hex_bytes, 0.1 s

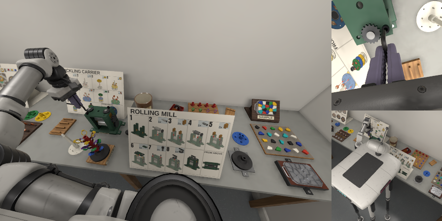R -432 374 402, 0 100 0, -21 0 -98, 5. Base. Head 9 46. Camera 1457, 0 72 70, 100 0 0

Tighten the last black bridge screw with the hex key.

8377EF7ED7FE7F971FFFF800800800800800
